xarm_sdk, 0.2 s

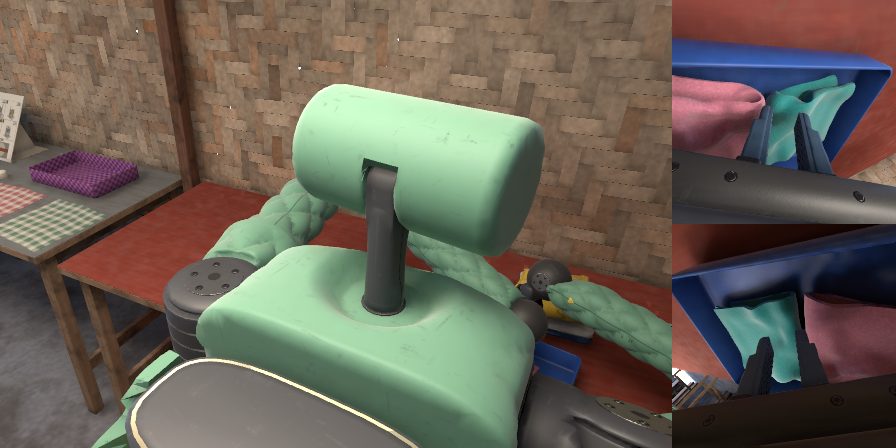R 646 -24 845, -11 48 -87, -11 -87 -47, 24. L 553 -12 844, 23 44 -87, 11 87 47, 24. Base. Camera -302 -152 1644, 76 42 -49, 49 -87 0
right.set_servo_cartesian([645.9, -24.0, 844.6, -151.4, 8.7, -2.4])
right.set_gripper_position(185)
left.set_servo_cartesian([552.7, -12.1, 843.7, 151.3, 9.0, 167.9])
left.set_gripper_position(184)
base.move(0.0, 0.0, 0.0)

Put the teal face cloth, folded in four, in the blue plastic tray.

right.set_servo_cartesian([646.3, -29.6, 853.4, -151.3, 8.6, -2.3])
left.set_servo_cartesian([550.1, -17.1, 852.5, 151.2, 8.9, 167.9])
